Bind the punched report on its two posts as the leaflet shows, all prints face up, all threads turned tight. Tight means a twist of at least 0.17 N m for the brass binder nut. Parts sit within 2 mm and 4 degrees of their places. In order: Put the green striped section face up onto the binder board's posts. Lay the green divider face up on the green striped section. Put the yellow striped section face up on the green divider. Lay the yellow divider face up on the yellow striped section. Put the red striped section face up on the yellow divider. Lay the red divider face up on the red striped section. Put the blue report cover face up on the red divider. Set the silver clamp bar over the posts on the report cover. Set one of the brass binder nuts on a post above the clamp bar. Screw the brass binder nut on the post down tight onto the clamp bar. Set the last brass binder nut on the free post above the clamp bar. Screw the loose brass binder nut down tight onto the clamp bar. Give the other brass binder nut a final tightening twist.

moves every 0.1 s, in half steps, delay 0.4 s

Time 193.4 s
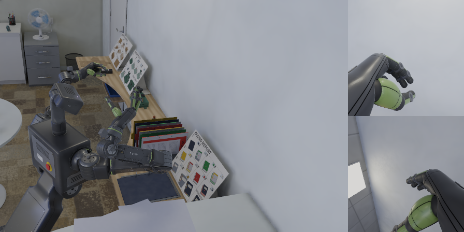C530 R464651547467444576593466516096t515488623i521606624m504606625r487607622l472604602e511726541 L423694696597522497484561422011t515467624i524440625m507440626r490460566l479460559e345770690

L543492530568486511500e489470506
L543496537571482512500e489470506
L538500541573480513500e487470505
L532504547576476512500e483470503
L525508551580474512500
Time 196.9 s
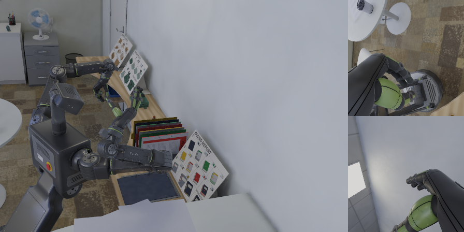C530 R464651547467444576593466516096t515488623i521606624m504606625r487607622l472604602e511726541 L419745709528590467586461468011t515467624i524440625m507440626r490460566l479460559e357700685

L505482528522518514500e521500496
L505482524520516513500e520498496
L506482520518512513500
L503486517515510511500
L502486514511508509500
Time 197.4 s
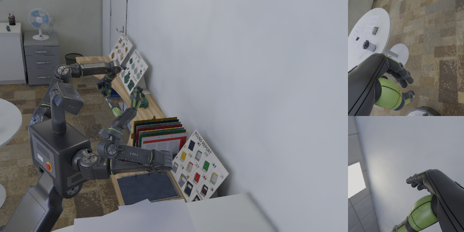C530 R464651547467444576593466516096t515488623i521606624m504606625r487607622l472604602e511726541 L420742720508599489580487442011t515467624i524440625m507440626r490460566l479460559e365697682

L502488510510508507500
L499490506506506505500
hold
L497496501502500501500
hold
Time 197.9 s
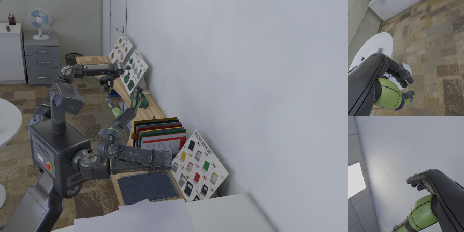C530 R464651547467444576593466516096t515488623i521606624m504606625r487607622l472604602e511726541 L422738726497600502574504433011t515467624i524440625m507440626r490460566l479460559e370696680

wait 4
L496498498
hold
hold
hold
B502499494
B505498481
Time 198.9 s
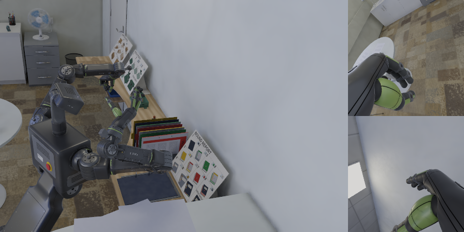C530 R464651547467444576593466516096t515488623i521606624m504606625r487607622l472604602e511726541 L422737727495600505573507432011t515467624i524440625m507440626r490460566l479460559e371696680

B510496466
B514494453
L503500499 B517492442
L503500499 B518491434
B519491431
B519491431
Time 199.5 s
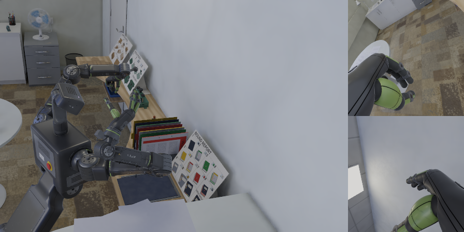C530 R464651542472444578594466509096t515488623i521606624m504606625r487607622l472604602e511726535 L435737725495600505567507426011t515467624i524440625m507440626r490460566l479460559e379696681

B518491435
B516492442
B514494452
B510496465
B506497480
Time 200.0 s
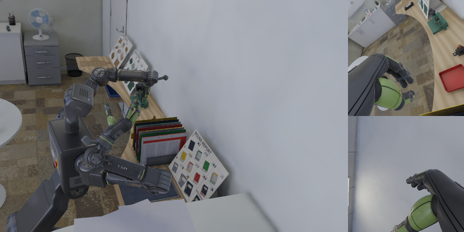C530 R466651527493444583593466485096t515488623i521606624m504606625r487607622l472604602e509726509 L484738711496600506546507412011t515467624i524440625m507440626r490460566l479460559e416696683

hold
hold
hold
hold
hold
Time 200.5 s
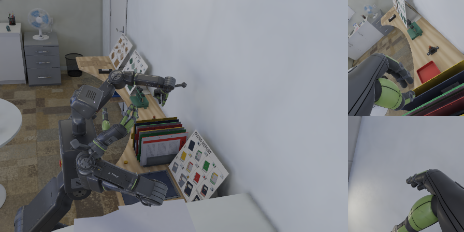C530 R465651518505444583590466472096t515488623i521606624m504606625r487607622l472604602e504725492 L508738698497600507534507406011t515467624i524440625m507440626r490460566l479460559e441695679

hold
hold
hold
hold
hold
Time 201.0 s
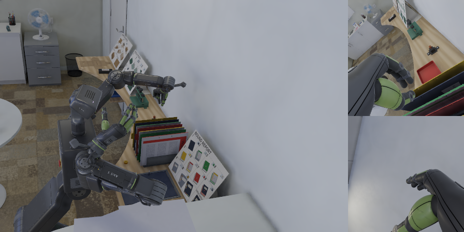C530 R465651518505444583590466472096t515488623i521606624m504606625r487607622l472604602e504726492 L508738698497600507534507406011t515467624i524440625m507440626r490460566l479460559e441696679

L497516501
L497538501
L497554501
L497564503
L497566501
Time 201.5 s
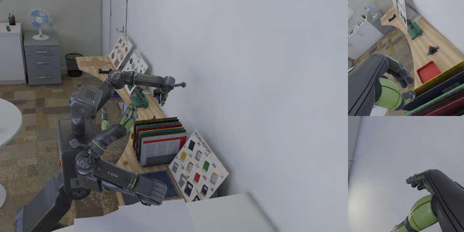C530 R465651518505444583590466472096t515488623i521606624m504606625r487607622l472604602e504726492 L508738698497600507534507406011t515467624i524440625m507440626r490460566l479460559e441695679

L496568500
L496566500
L497562501
L497550501
L497536501
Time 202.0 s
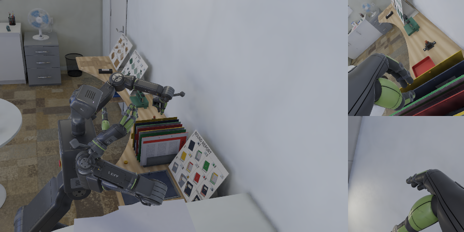C530 R465651518505444583590466472096t515488623i521606624m504606625r487607622l472604602e504726492 L508754698497600507534507406011t515467624i524440625m507440626r490460566l479460559e442701683

L497518501
hold
hold
L496506500496498498500
L495516502493498497500
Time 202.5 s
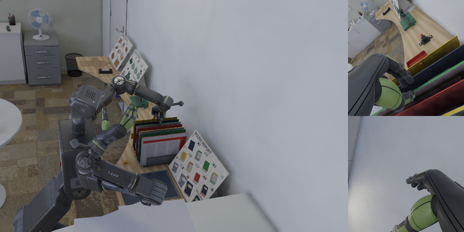C530 R465651518505444583590466472096t515488623i521606624m504606625r487607622l472604602e504726492 L507769698497600507534507406011t515467624i524440625m507440626r490460566l479460559e443707686

L495522502
L497522501t500499500m500501500
L497520501498500499500t500495499i500502500m500503499r500500499
L498518499t500499500i500501500m500501500r499500500
L498516499i500501500
L497510501
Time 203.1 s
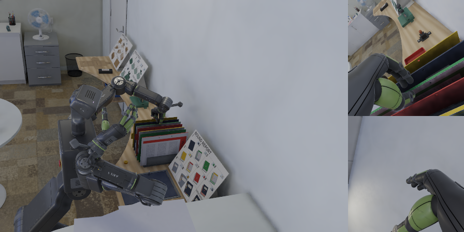C530 R465651518505444583590466472096t515488623i521606624m504606625r487607622l472604602e504726492 L507772698499600503535504406011t515467624i524440625m507440626r490460566l479460559e442709688

L497504501
Lr501500500
hold
Lt500495500i500505500m500505500
hold
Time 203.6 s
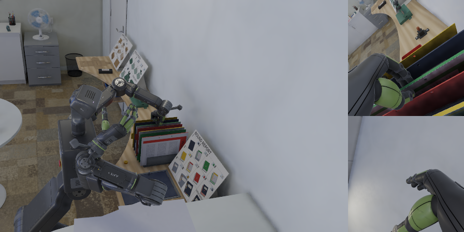C530 R465651518505444583590466472096t515488623i521606624m504606625r487607622l472604602e504726492 L507777698499600502535503406008t515465624i524441625m507442625r490460566l479460559e443711689

Lt500495500i500506500m500506500
Lt500499500i500503500m500501500
Lt501492497i499503498m499504497r499500499
Lt502484494i498506497m499507496r500500497l500500497
Lt502480492i498508496m499509495r500500497
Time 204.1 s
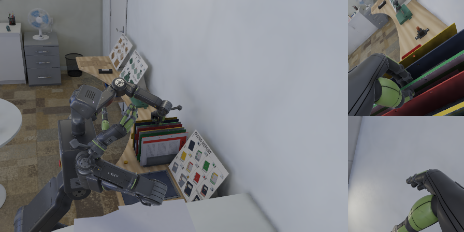C530 R465651518505444583590466472096t515488623i521606624m504606625r487607622l472604602e504726492 L507778698499600503535503406003t515463625i524444626m507445626r491460566l479460559e443711689

Lr500500497
Lr500500497l501500498
Lr500500497l501499498
Lr500500497l500499498
L498494499
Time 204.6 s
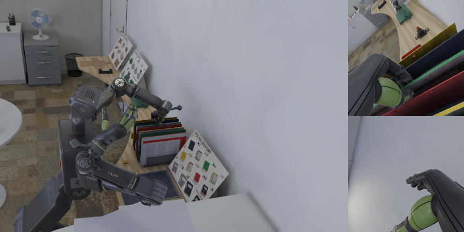C530 R465651518505444583590466472096t515488623i521606624m504606625r487607622l472604602e504726492 L507778698499600502535503406000t515461624i524446625m506446625r490460563l479460557e443711689

L497474501r500499497l500500498
L497450501e493474492
L496428498499500497500l500499498
L495412498496502498500r499499498
L486406496
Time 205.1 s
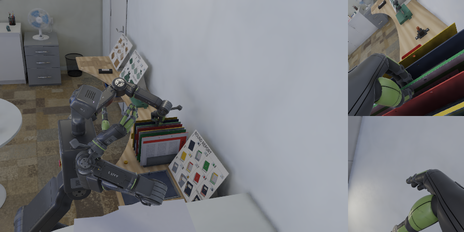C530 R465651518505444583590466472096t515488623i521606624m504606625r487607622l472604602e504726492 L507777698499600502535503406000t515461624i524446625m506446625r490460559l479459554e443711689

L477406492498500499500
L466406487r500498499l500500499
L455406482
L450406480e459456488
L451404478e458446477
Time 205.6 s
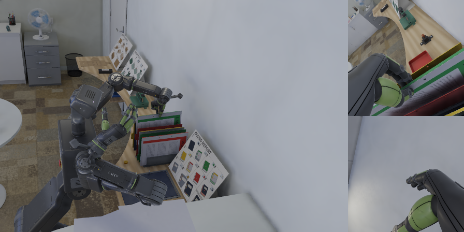C530 R465651518505444583590466472096t515488623i521606624m504606625r487607622l472604602e504726492 L505756698500600501534501406000t515461624i524446625m506446625r490458556l478458552e439703687

L450406475498500499500e457446474
L450412469494500499500e456448471
L456444447483500494500e457462479
L461476426472500490500e460480495
L465496416467500490500e465496509
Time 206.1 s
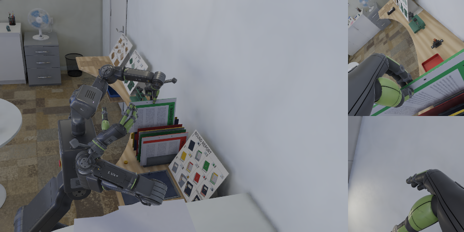C530 R465651518505444583590466472096t515488623i521606624m504606625r487607622l472604602e504726492 L494730693501600501534500406000t515461624i524446625m506446625r490457556l478458551e428691684

L470504414466500489500e471502516
L478518413466500489500e477508518
L488534414470500489500e486510516
L503554420475500491500e503512512
L515568428481500494500e520514509
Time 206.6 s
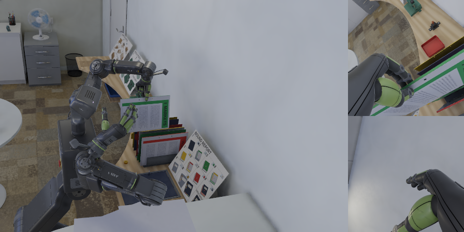C530 R465651518505444583590466472096t515488623i521606624m504606625r487607622l472604602e504726492 L483721674508598480534478408000t515461624i524446625m506446625r490457556l478458551e417683681

L522574431483502494500e533522510
L524576432483500494500
L524576432483500494500
L521576433483500494500
L520576432484500493500
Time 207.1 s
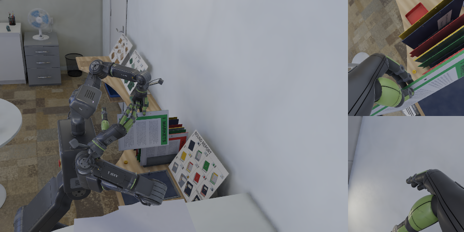C530 R465651518505444583590466472096t515488623i521606624m504606625r487607622l472604602e504726492 L484734651516590458531455416000t515461624i524446625m506446625r490457556l478458551e416685684

L520576432484500493500e546518490
L520576432484500493500e550518487
L521574433484500493500e553522484
L520570437485500493500e552524482
L516562446487500494500e548526482
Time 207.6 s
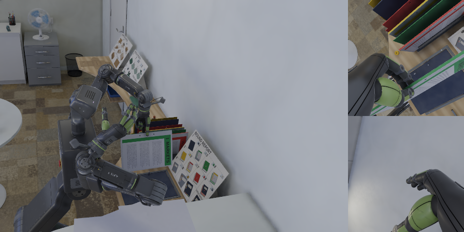C530 R465651518505444583590466472096t515488623i521606624m504606625r487607622l472604602e504726492 L490755631520581446528442424000t515461624i524446625m506446625r490457556l478458551e427690684

L512544459489500495500e534522487
L507528475493500497500e524514491
L502514490e512508497
L498502499e504504502
L497498501498500499500e499502502
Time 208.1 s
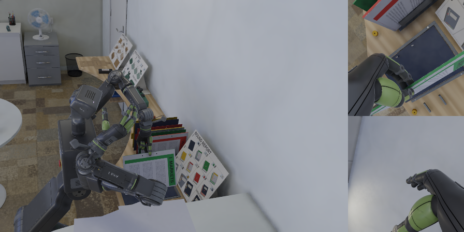C530 R465651518505444583590466472096t515488623i521606624m504606625r487607622l472604602e504726492 L496774613524573436525432432001t515462624i524446625m506446625r490457556l478458551e441696679

Le497500501
hold
L497498501
L496508498498502499500
L493522497499504497500
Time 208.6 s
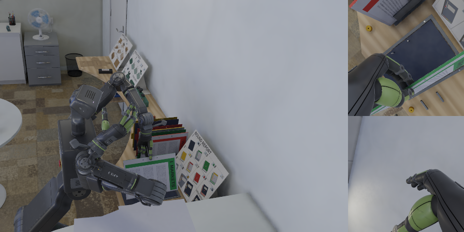C530 R465651518505444583590466472096t515488623i521606624m504606625r487607622l472604602e504726492 L497777611525571434525430433001t515462624i524446625m506446625r490457556l478458551e444698678

L491528500
L489526506t501481492m499508496
L486526522
L484528537
L483532543
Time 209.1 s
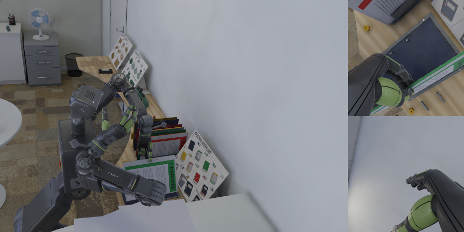C530 R465651518505444583590466472096t515488623i521606624m504606625r487607622l472604602e504726492 L496781610524571434523430433001t515462624i524446625m506446625r490457556l478458551e445699678

L484536541500502500500e488514523
L485538537e490516522
L486538535e490530528
L485542533e490544533
L486544531e492552532
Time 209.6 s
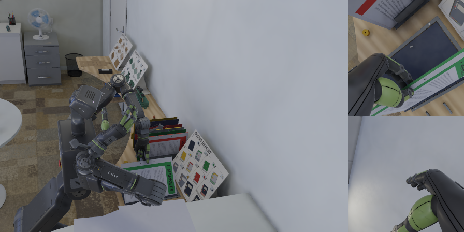C530 R465651518505444583590466472096t515488623i521606624m504606625r487607622l472604602e504726492 L493789618524571433522429433000t515461624i524446625m506446625r490457556l478458551e443703683

L488544527e493552530
L489544526i497510496m500510495e493552525
L491538520t500484494e493548521
L494526513e497532512
L498512505e501512503
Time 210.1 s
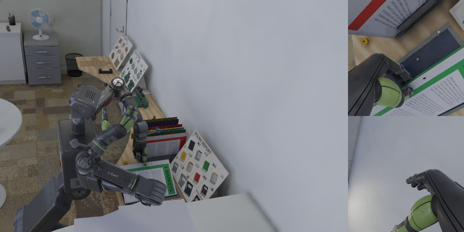C530 R465651518505444583590466472096t515488623i521606624m504606625r487607622l472604602e504726492 L490801627524571433522429433000t515459623i524445625m506445626r490457556l478458551e440712691

L497502501e503504497
hold
hold
L497510503
L495522506503500499500
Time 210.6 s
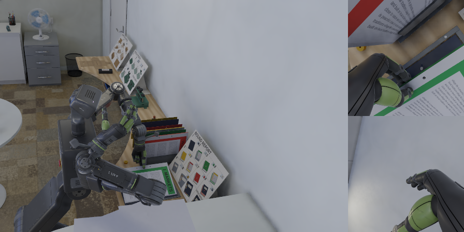C530 R465651518505444583590466472096t515488623i521606624m504606625r487607622l472604602e504726492 L488809630524570433522429433000t515459623i523444626m507444626r490457556l478458551e439722696

L494526508
L495522506t501485494m498512494e499522506
L497512503
hold
hold
Lt501486495i498513495
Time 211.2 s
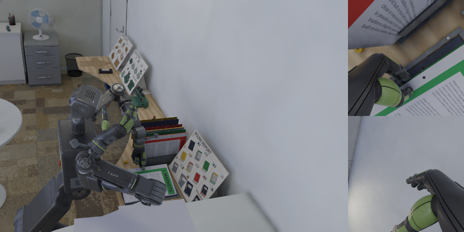C530 R465651518505444583590466472096t515488623i521606624m504606625r487607622l472604602e504726492 L488813631524571434522429432000t515459623i523444626m507444626r490457556l478458551e439725696

hold
L498502499
L498506499
L498508499502498501500
L498508499
L498510499
L498510499
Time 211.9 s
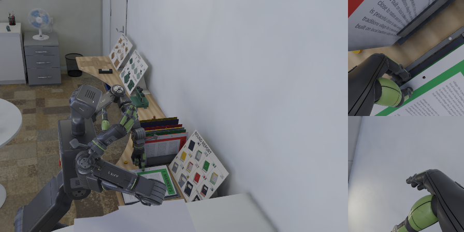C530 R465651518505444583590466472096t515488623i521606624m504606625r487607622l472604602e504726492 L488815632524571433522429433000t515459623i523443626m506444626r490457556l478458551e439727697

L498508499
L498508499
L498508499t501486495i498512496m499513493
L498508499e501514503
L497508501t501487495i498514494e498524504
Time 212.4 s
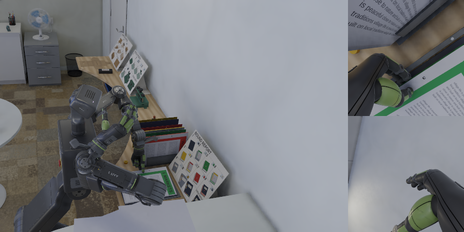C530 R465651518505444583590466472096t515488623i521606624m504606625r487607622l472604602e504726492 L488818632524571434523429433001t515459623i523443626m506444627r490457556l478458551e440729697

L497508501e498520504
hold
Li497513495
L498500499
hold
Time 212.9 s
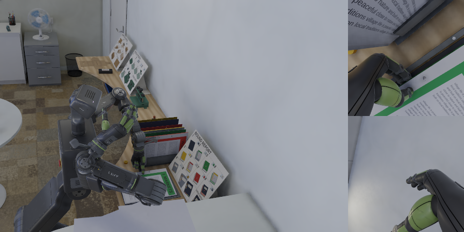C530 R465651518505444583590466472096t515488623i521606624m504606625r487607622l472604602e504726492 L488821631524571434523429433001t515459623i524442626m507444627r490457556l478458551e440732697

Lt501490497i498510497m499510495
Lt500497499i499504499m499503498
Lt500501500i500499500m500499500
Lt500504500i500498499m500497499
Lt500505500i500498499m500497499
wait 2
L497494503t500499500i499500500
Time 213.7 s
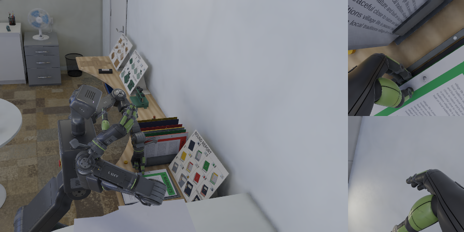C530 R465651518505444583590466472096t515488623i521606624m504606625r487607622l472604602e504726492 L487822631524571434523429433003t515460623i525440627m507442627r490457556l478458551e440734698

L491492505504500500500
L489492506508500501500
L488492508509500504500
L488494508509500504500
L486494507507500503500
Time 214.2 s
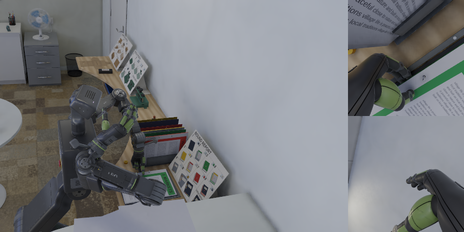C530 R465651518505444583590466472096t515488623i521606624m504606625r487607622l472604602e504726492 L487822631524571434523430432011t515464623i525437626m507439626r490457556l478458551e440733697

L487492505507500503500
L488486503510500502500m500502500
L487476501511500505500t500501501i500501500m500499500r500502502l500501502
L487464499513498506500t500502501i500502500m499499500r500501504l500501503
L493438492518498508500t500503501m499500499r500502507l501503504
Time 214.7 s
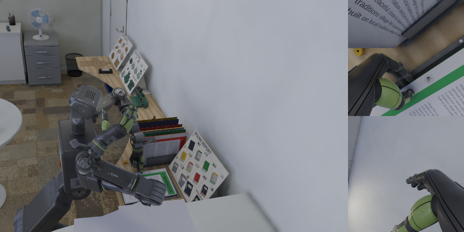C530 R465651518505444583590466472096t515488623i521606624m504606625r487607622l472604602e504726492 L485820633522577440524436427010t515463623i524437626m507438627r490457556l478458551e441731697

L497412488524498511500l501501505e528434458
L501398487530498511500i499501499r500500504e529420445
L506392487532500512500r500500502l500500503e525420439
L510390492532500512500r500500502
L517392501530500511500l500500502
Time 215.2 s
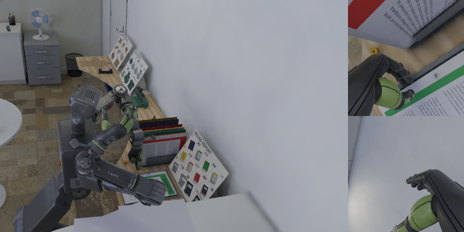C530 R465651518505444583590466472096t515488623i521606624m504606625r487607622l472604602e504726492 L482812634518585450528447420011t515465624i524439626m506439626r490458560l478460554e444724693

L525398513526500510500r500500502
L534404526525500509500r500501501
L543422546523500508500r500501501e499466469
L550446564519500506500e493466471
L554468579515500505500e496482485
